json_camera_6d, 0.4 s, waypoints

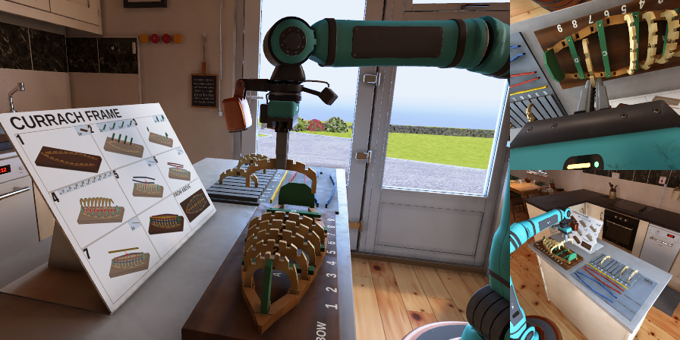R 53 -16 688, -3 97 24, -21 22 -95, 5. Camera 309, 3 -97 -23
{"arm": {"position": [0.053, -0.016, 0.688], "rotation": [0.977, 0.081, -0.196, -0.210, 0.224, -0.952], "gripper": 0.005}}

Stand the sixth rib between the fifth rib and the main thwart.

{"arm": {"position": [0.066, 0.048, 0.643], "rotation": [0.977, 0.078, -0.198, -0.210, 0.215, -0.954], "gripper": 0.000}}
